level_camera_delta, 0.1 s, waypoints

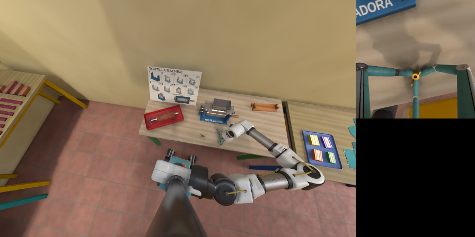R 368 1040 204, 0 100 0, 57 0 -82, 13, tips 0 -13 166, 11 7 167, -11 7 167. Base. Camera 1018, -1 93 36, 100 1 0

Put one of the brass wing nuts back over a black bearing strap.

R500475501500500500487t500505498i495497497m505497497 B500500500
